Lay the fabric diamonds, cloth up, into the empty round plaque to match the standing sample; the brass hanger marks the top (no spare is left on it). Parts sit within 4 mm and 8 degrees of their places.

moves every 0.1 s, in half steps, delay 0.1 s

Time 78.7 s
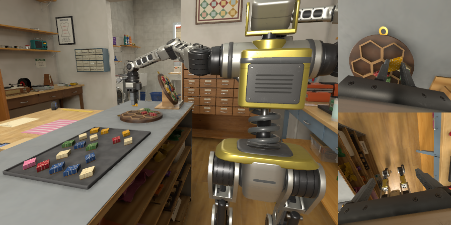C514 R630509512500600500596500472110e683461464 L448565556500600499521501598029e507489521

L499516506501486502500
L500508500500494500500
hold
hold
hold
hold
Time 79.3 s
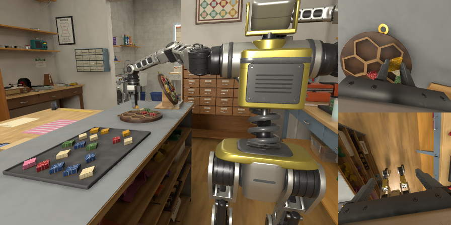C514 R630509512500600500596500472110e683461464 L448567557500600500515500599029e507491521

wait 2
L500506500
L500514500
L497520500
L497522500
L500520500
L501514502
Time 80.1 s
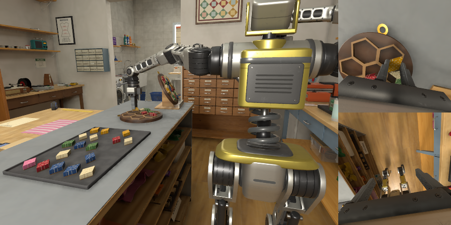C514 R630509512500600500596500472110e683461464 L448572557500600500515500599029e506494521

L501510502
L501506502500500500510
L500502500500500500507
L500500500
hold
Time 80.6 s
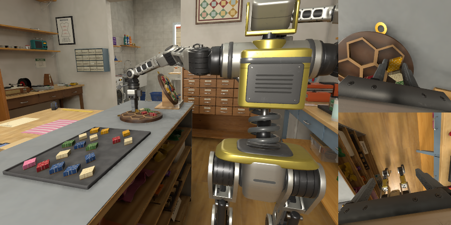C514 R630509512500600500596500472110e683461464 L448573557500600500515500599036e506495521

hold
hold
L501482494500502500505
L498466484500506500500
L493464459500512500500
L489474435500516500500
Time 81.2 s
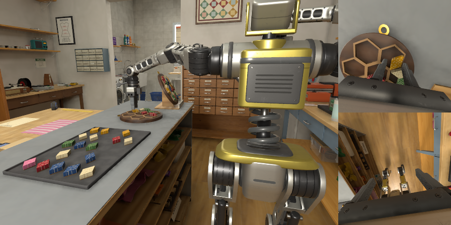C514 R630509512500600500596500472110e683461464 L448568553500600500519500598041e508489521

L486482414500518500500
L484490400500518500500
L482494394498518501500
L482496394498520501500
L482496394499520498500e473460473
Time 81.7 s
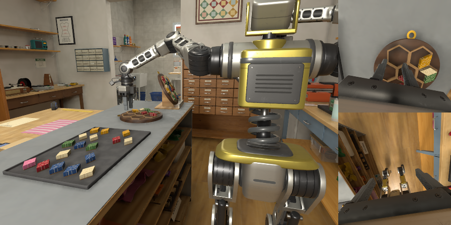C514 R630509512500600500596500472110e683461464 L443565527499600500536500593041e507477517

L484498393499520498500e468462469
L485498394500518500500
L484498396500518500500
L482498397498520501500
L481498395498520501500
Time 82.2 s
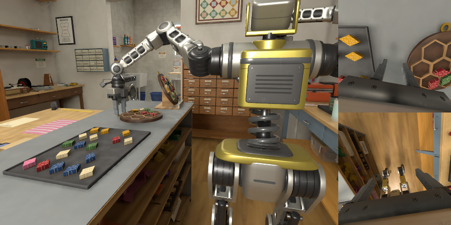C514 R630509512500600500596500472110e683462464 L438565499500600500552500586041e497469508

L482496394500518500500
L482496394499518498500
L484498396499520498500
L484498396498520501500
L484498396498518501500
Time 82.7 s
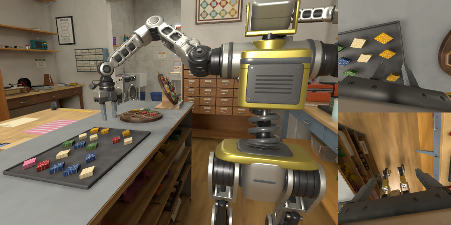C514 R630509512500600500596500472110e683462464 L433564470500600500566500575041e485466497

L482496394500518500500
L482498394500520500500
L484498396500520500500
L484498396498518501500
L484498396498518501500e457544465
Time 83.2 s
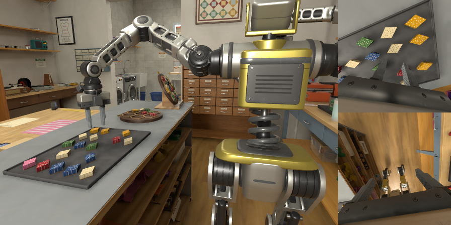C514 R630509512500600500596500472110e683462464 L429563442500600500578500563041e473469484

L484498396500518500500e455566472
L481496395500520500500e454580468
L481496395498520501500e456586458
L482498394498518501500e460600450
L484502396500518500500e466616435
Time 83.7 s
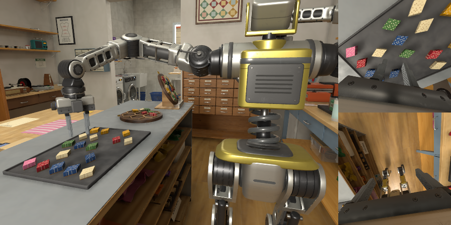C514 R630509512500600500596500472110e683462464 L424562414500600500588500548041e461491474

L482504397500518500500e474626416
L485512407500520500500e489608412
L488514420500518503500e497576413
L492522445500518503500
L495528465500518503500
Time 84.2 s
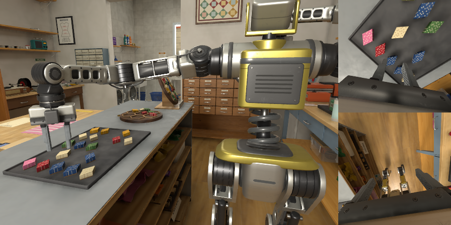C514 R630509512500600500596500472110e683461464 L420565392500600500595500532041e458516453

L496524485500512500500
L499516496500506500500
L500508500
hold
hold
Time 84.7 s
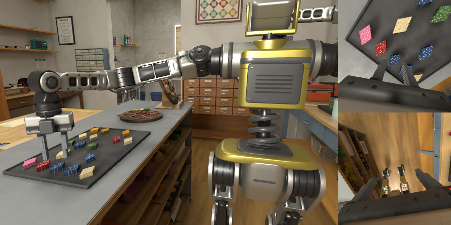C514 R630509512500600500596500472110e683461464 L420569390500600500597500526041e458518450

L500500500500502500500
hold
L500500500500500500500
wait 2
L498516501
L497530502
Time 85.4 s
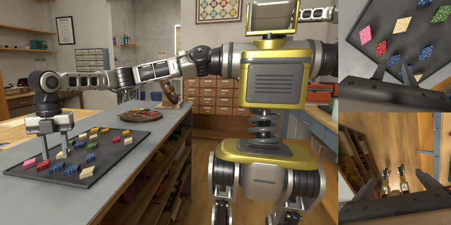C514 R630509512500600500596500472110e683461464 L419569390500600500597500525041e458518451

L500534503
L498528501500500500493
L500518500
L500508500
hold
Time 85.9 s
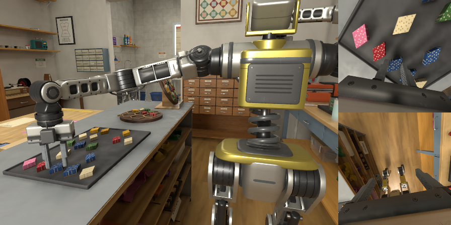C514 R630509512500600500596500472110e683461464 L419576390500600500597500525034e459520450

hold
L500500500500500500486
hold
hold
hold
L500488500500498500500
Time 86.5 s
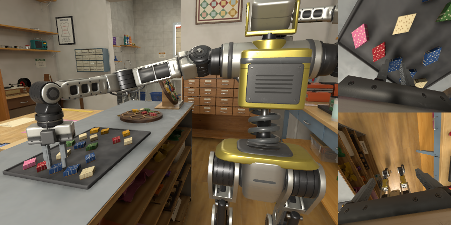C514 R630509512500600500596500472110e683461464 L419576390500600500597500525029e459520450

L500468500500496500500
L502452516500492500500
L510448541500484500500
L516456572500480500500
L522470592500478500500
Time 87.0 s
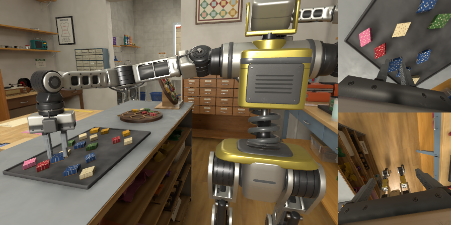C514 R630509512500600500596500472110e683461464 L421567396500600500594500534029e458510461

L526482604499478498500
L529490610500478497500e535374582
L528494613500480497500
L527496614499480498500
L527496614500480500500
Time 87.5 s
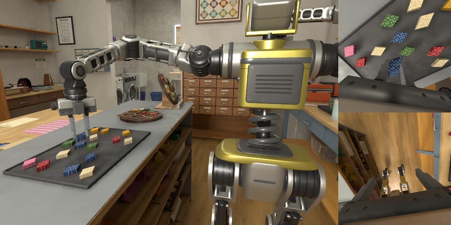C514 R630509512500600500596500472110e683462464 L428563424500600500586500552029e467480482

L527496611502478499500
L526496610502478499500
L526496610500478500500
L527496611500478500500
L527496611502478499500
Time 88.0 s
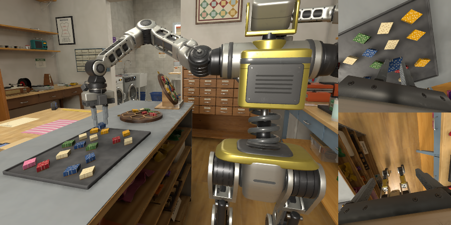C514 R630509512500600500596500472110e683462464 L435562454499600500574501568029e483468497

L527498611502480499500
L526498610502480499500
L526496610500478500500
L526496610500478500500
L527496611502478499500
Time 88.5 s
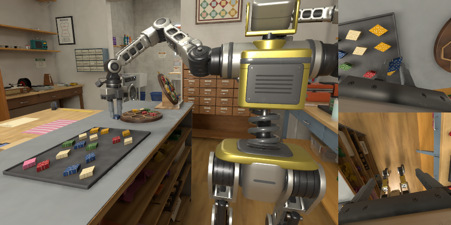C514 R630509512500600500596500472110e683462464 L443561484500600499559501581029e500467509

L526496613502478499500
L524496611500478500500
L526496610500478500500
L526498610503478500500
L526500610503478500500
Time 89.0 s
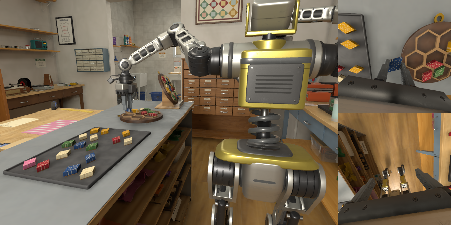C514 R630509512500600500596500472110e683462464 L450560513500600499542501591029e515473518

L525504603500478500500
L522510592500478500500
L516518572500478500500
L512526547502478499500
L504526525503482500500
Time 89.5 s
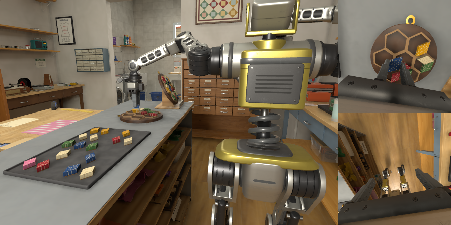C514 R630509512500600500596500472110e683462464 L456563537500600499522501597029e521482522

L502520509501488502500
L500512503500494500500
hold
hold
hold
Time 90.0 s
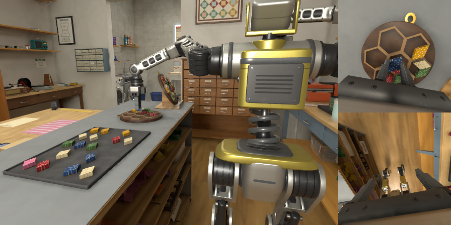C514 R630509512500600500596500472110e683462464 L456567539500600500515500599029e520484523

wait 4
L499508498
L497516500
L497520500
L500518500
L502512499
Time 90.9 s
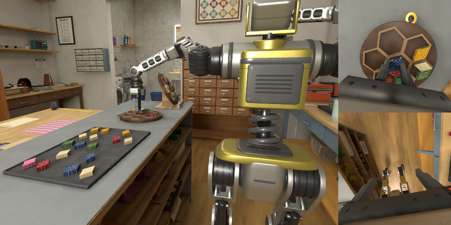C514 R630509512500600500596500472110e683462464 L456570539500600500515500599029e520486523

L504508499
L504508499
L502510499
L499510498
L497508500500500500510
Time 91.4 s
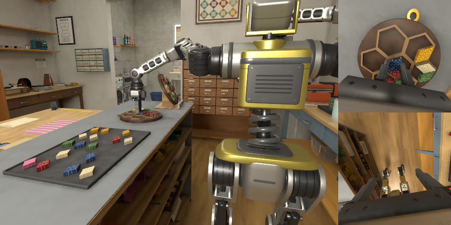C514 R630509512500600500596500472110e683462464 L456573539500600500515500599029e520487523

L500504500500500500507
hold
hold
hold
hold
L498482494500498500505
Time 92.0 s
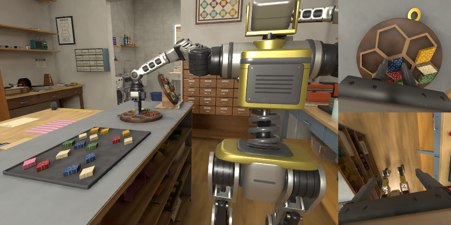C514 R630509512500600500596500472110e683462464 L456574539500600500515500599036e519487523

L496464485500496500500
L492464461500492500500
L486472434500486500500
L480482414500484500500
L477488401500484500500
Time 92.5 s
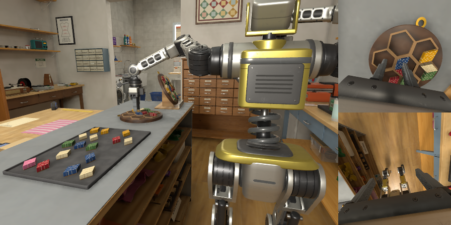C514 R630509512500600500596500472110e683462464 L454566528500600500507500600041e519480521

L476492396500484500500
L476494396500482500500
L476496396497482500500
L476496396497484500500
L476496396500484500500
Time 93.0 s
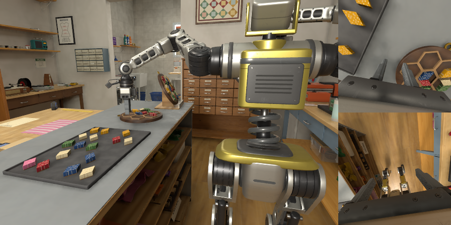C514 R630509512500600500596500472110e683462464 L447564501500600500491500600041e508476517

L475496395500484500500
L477496393500484500500
L476496396498482501500
L478496398498482501500
L476496396500484500500
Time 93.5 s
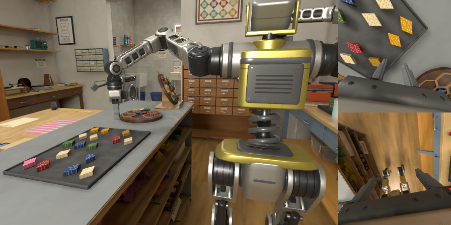C514 R630509512500600500596500472110e683462464 L441563473500600500476500597041e492476509

L476496396500484500500
L476498396500484500500
L476500396500484500500
L478502398498482501500
L481506408498482501500
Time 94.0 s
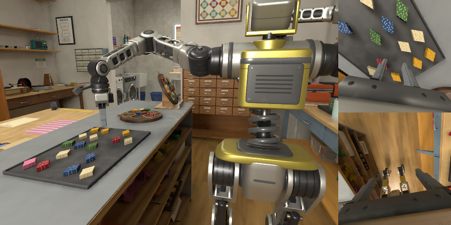C514 R630509512500600500596500472110e683462464 L434563445500600501461499592041e475482496

L482512422500484500500
L488522446500484500500
L492528468500484500500
L496524485498488501500
L499516496498492501500
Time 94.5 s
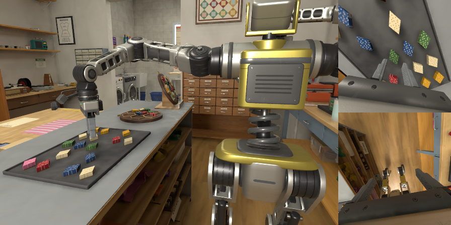C514 R630509512500600500596500472110e683462464 L431568429500600501448500585041e467489486

hold
L500502500
hold
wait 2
L498516501500498500500
L497530500
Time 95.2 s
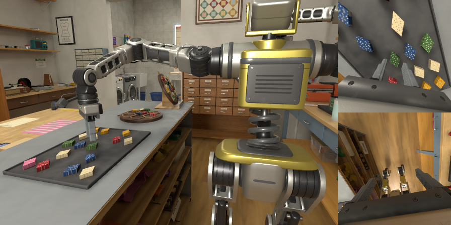C514 R630509512500600500596500472110e683462464 L431569429500600500446500584041e467489486

L497534500
L500528500500498500493
L500518500
L500508500500500500500
hold
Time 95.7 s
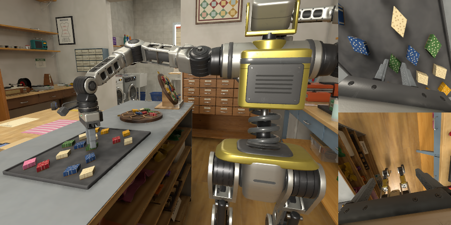C514 R630509512500600500596500472110e683462464 L430576429500600500444500583034e465491484

hold
L500500500500500500486
hold
L500496500
L500480500
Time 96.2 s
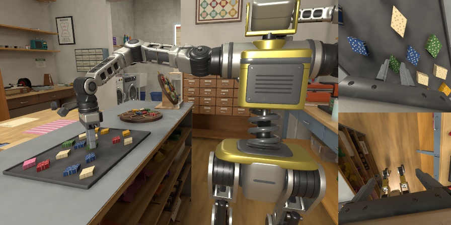C514 R630509512500600500596500472110e683462464 L430576429500600500444500583029e465491484

L499462506500498500500
L503452526500496500500
L509450549500494500500
L513460574500494500500
L515474593500492497500
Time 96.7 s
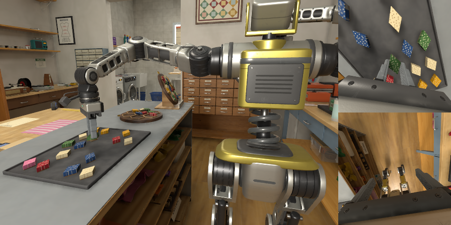C514 R630509512500600500596500472110e683462464 L431566436499600500442500581029e472484493

L517484602499492498500
L515490603500494500500
L516494604502494499500
L516496604502492499500
L515496606500492500500
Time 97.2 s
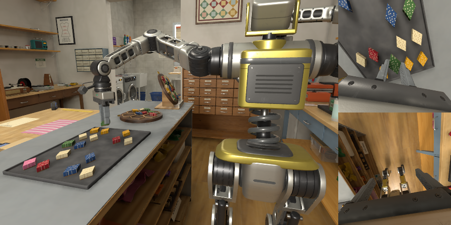C514 R630509512500600500596500472110e683462464 L436562463500600500436500577029e488477507

L514496604500492500500
L516496604500494500500
L516496604502494499500
L516496604502492499500
L516496604500492500500
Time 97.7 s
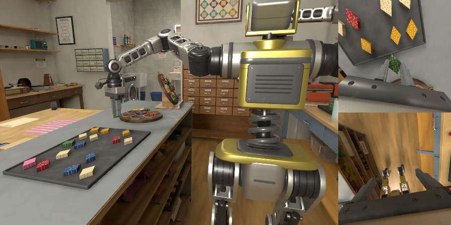C514 R630509512500600500596500472110e683462464 L440561492500600500431500573029e503478516

L515496603500494500500
L515496603501494502500
L516498604503492500500
L515502603502492499500
L514508591500492500500
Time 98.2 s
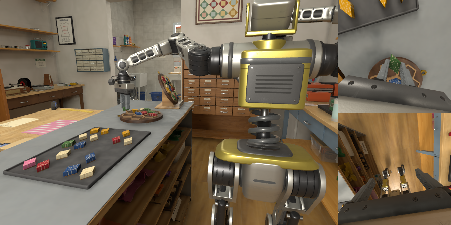C514 R630509512500600500596500472110e683462464 L445561520500600500426500568029e513482521

L511514578500494500500
L508520555502494499500
L505526532502492499500
L500524513501494502500
L500516503
